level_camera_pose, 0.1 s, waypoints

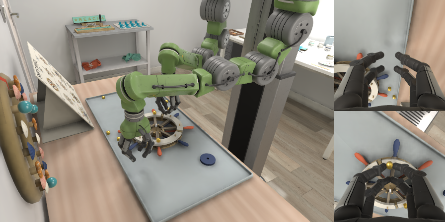R 15 556 887, -1 100 1, 86 1 -50, 11, tips 18 -12 147, 18 14 146, -18 7 146, -18 -4 146. L -89 558 606, 0 100 1, -86 1 -50, 24, tips 19 20 146, 18 -20 147, -18 -19 147, -18 19 146. Base. Camera 630, 1 54 84, 100 -3 0
R504639472499600501586501450011t500500500i500500500m500500500r500500500 L478639401500600501414501450024t500500500i500500500m500500500r500500500 B500500500

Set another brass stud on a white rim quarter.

R505639468500600500586500450000t500506498i500491497m500492497r500509496 L477640399500600500413500450024m500501500 B500499500
